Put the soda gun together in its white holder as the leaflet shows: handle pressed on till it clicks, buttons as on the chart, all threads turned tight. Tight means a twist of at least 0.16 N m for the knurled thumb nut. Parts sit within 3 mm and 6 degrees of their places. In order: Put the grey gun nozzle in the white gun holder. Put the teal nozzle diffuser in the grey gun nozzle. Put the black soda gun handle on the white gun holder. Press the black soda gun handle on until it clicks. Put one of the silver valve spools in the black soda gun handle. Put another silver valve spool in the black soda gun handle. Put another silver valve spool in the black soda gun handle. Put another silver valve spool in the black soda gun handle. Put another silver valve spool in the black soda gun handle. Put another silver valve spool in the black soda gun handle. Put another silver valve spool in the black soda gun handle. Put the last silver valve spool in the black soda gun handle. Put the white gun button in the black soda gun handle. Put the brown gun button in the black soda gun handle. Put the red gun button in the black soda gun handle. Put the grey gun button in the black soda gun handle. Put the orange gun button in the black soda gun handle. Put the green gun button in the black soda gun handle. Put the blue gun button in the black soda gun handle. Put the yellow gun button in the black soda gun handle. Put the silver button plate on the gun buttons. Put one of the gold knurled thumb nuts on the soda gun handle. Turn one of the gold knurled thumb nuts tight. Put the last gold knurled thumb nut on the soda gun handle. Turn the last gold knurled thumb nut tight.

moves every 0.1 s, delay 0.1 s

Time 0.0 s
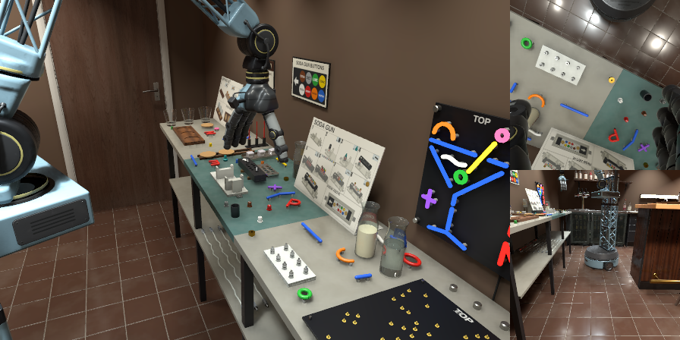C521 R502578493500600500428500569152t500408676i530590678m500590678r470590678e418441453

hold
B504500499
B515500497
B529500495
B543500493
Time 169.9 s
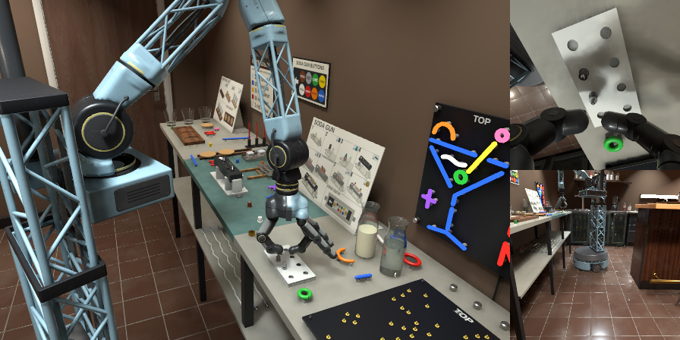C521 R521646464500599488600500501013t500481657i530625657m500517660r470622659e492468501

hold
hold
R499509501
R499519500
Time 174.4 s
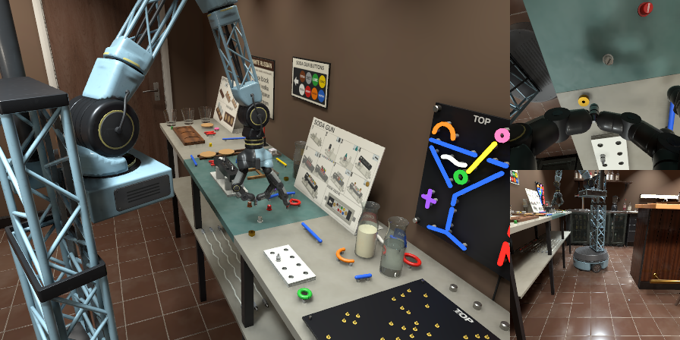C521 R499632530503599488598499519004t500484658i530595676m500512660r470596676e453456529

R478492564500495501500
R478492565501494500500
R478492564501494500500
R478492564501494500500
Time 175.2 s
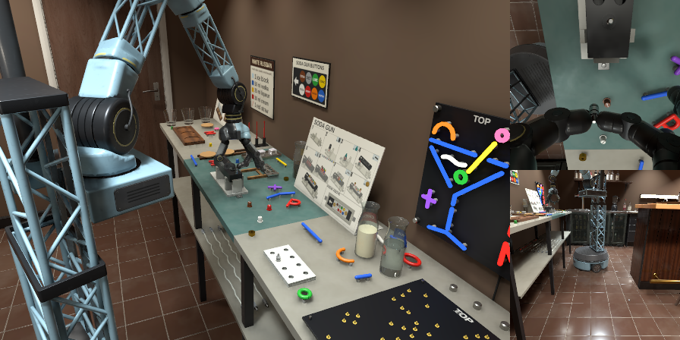C521 R480626582505599488594500534004t500484658i530595676m500512660r470596676e430462547

R483501552501496500500
R485509542
R490517527501499500500
R496521515
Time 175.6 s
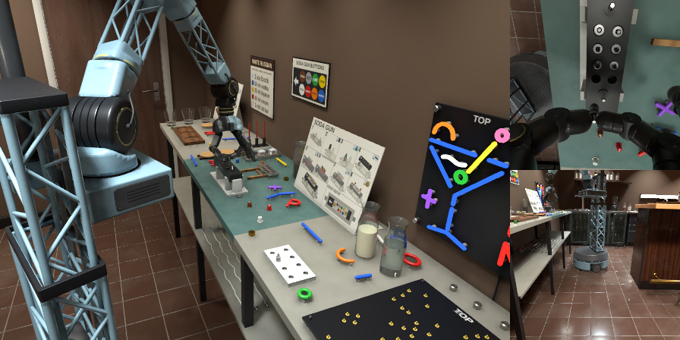C521 R473627603505599488592500539004t500484658i530595676m500512660r470596676e426469555

R499516505
hold
hold
hold
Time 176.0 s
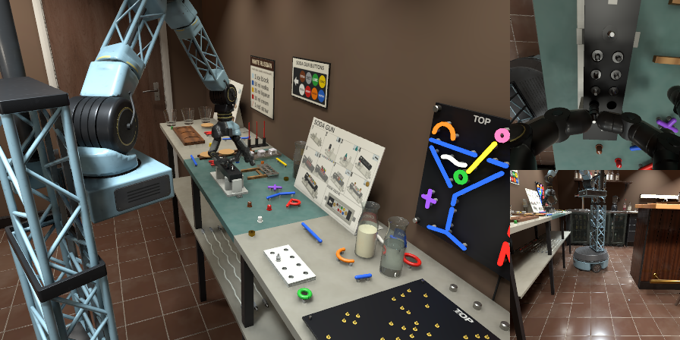C521 R472633605505599489592500539004t500484658i530595676m500512660r470596676e427471557

hold
hold
R500501500
R501503500
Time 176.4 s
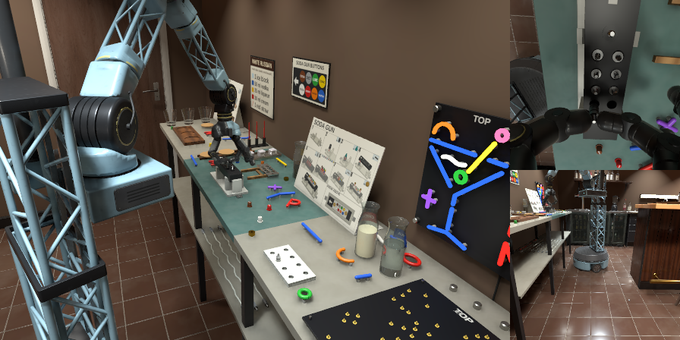C521 R472633605505599489592500539004t500484658i530595676m500512660r470596676e427471557

R501504500
R501505500
R500505500
R500505499
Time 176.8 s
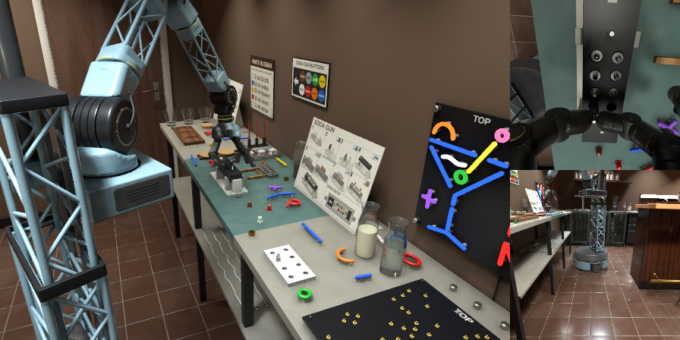C521 R473635605505599489592500539004t500484658i530595676m500512660r470596676e428473558

R500505500
R500505500
R500505500
R500505500
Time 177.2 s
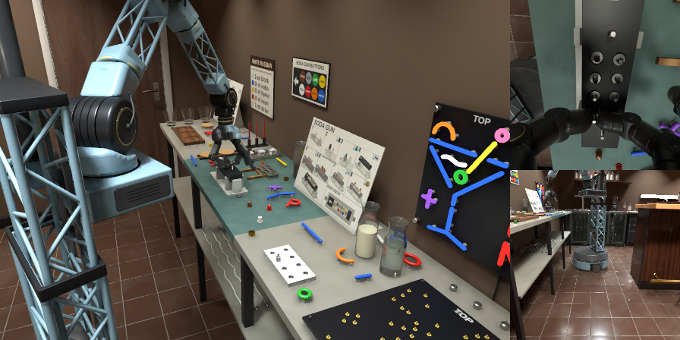C521 R473637605505599489592500539004t500484658i530595676m500512660r470596676e428474559

R500504499
hold
hold
hold
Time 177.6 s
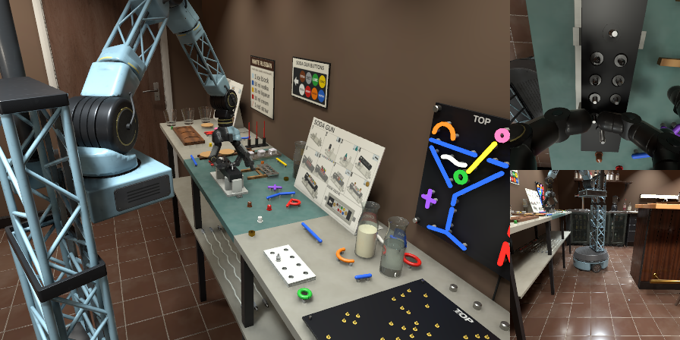C521 R473638605505599489592500539004t500484658i530595676m500512660r470596676e429475560

Rt500502499m500496498r500499500
Rt500501500m500499500r500499500
Rt500499500m500501500r500501500
Rr500501500
Rt500498500m500502500
Rt500496500i500512494m500505500r500512494
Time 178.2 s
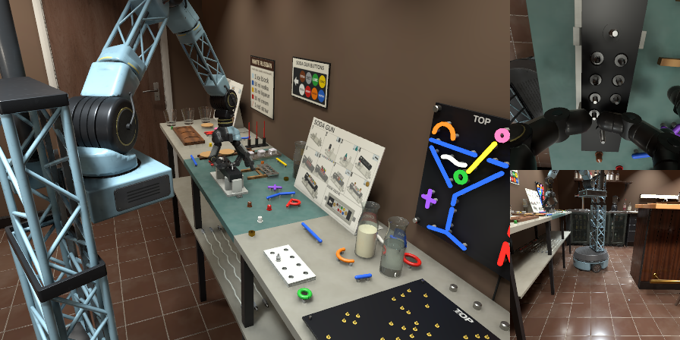C521 R473638605505599489592500539006t500484658i530595676m500513660r470596676e429475560

Rt500497500i500520489r500517490
Rr500520487
Ri500515490m500501500r500517488
Ri500511491r500512490
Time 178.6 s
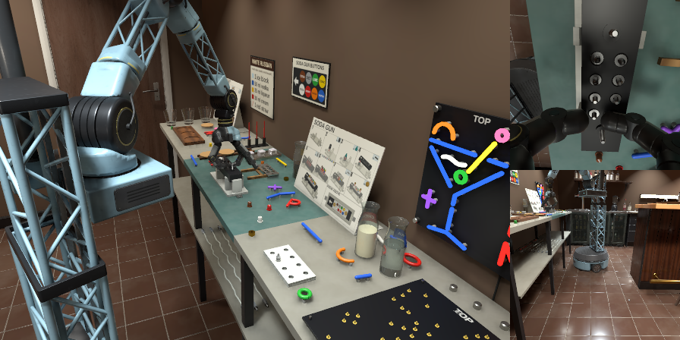C521 R473638605505599489592499539013t500481658i530613666m500517660r470614666e429475560

Ri500509493r500507494
Rr500504497
Ri500503498
Rr500501499
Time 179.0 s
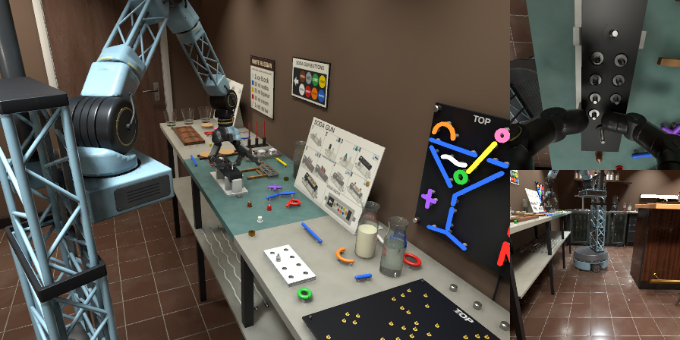C521 R473638605505599489592499539013t500481658i530625657m500517660r470624657e429475560

hold
R501495498i500501499
R502484494
R505477484
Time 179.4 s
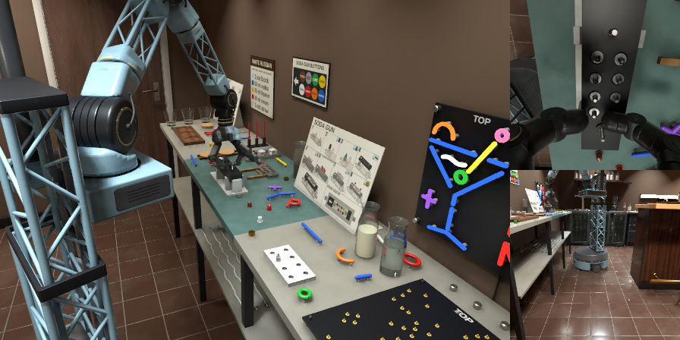C521 R473635604505599489592499539013t500481658i530623658m500517660r470624657e428473558

R510479470500502500500i500502498
R515488456500503500500
R519497444499504500500
R521502437499505500500
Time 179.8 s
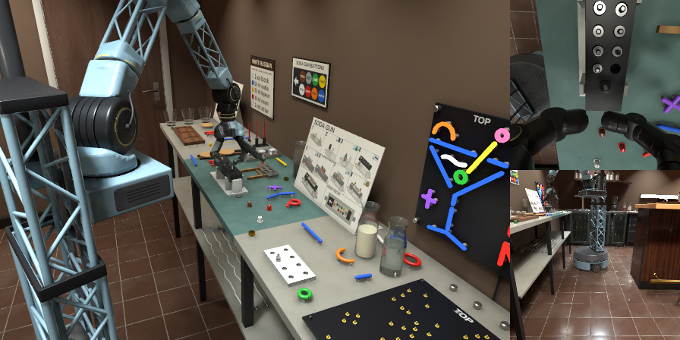C521 R479630588505599489593499536013t500481658i530623659m500517660r470624657e432464549

R522504434500506500500
R523504434500506500500
R523504434499506500500
R522504434499506500500
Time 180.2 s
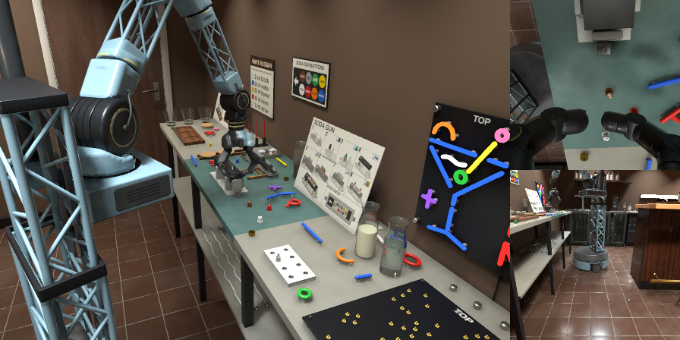C521 R488631561504599489596499528013t500481658i530623659m500517660r470624657e442459540

R522504434499506500500
R522504433500507500500
R522505433500507500500
R522505434499507500500
